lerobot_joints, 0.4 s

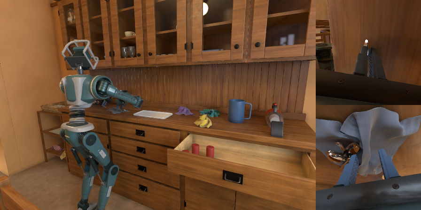R joints 59 23 -70 101 -111 67 169, 443 52 215, 10 55 -83, -99 17 -1, 40. L joints 85 29 -110 40 106 -114 -89, 478 356 217, -66 9 -74, 74 -10 -67, 6. Torso joints 436. Base. Camera -770 -1289 599, 80 56 -20, 57 -82 -3
{"right_j1.pos": 58.9, "right_j2.pos": 23.2, "right_j3.pos": -70.2, "right_j4.pos": 100.7, "right_j5.pos": -111.3, "right_j6.pos": 67.4, "right_j7.pos": 168.8, "right_grip.pos": 36, "left_j1.pos": 85.3, "left_j2.pos": 29.0, "left_j3.pos": -110.4, "left_j4.pos": 39.6, "left_j5.pos": 106.1, "left_j6.pos": -114.4, "left_j7.pos": -89.0, "left_grip.pos": 5, "t1.pos": 436.4, "forward.pos": 0.0, "left.pos": 0.0, "turn_left.pos": 0.0}

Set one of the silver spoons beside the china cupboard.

{"right_j1.pos": 59.2, "right_j2.pos": 23.3, "right_j3.pos": -70.0, "right_j4.pos": 101.0, "right_j5.pos": -111.0, "right_j6.pos": 67.6, "right_j7.pos": 168.9, "right_grip.pos": 36, "left_j1.pos": 85.0, "left_j2.pos": 29.6, "left_j3.pos": -110.2, "left_j4.pos": 40.8, "left_j5.pos": 106.0, "left_j6.pos": -113.9, "left_j7.pos": -88.3, "left_grip.pos": 0, "t1.pos": 436.4, "forward.pos": 0.0, "left.pos": -0.2, "turn_left.pos": 0.0}
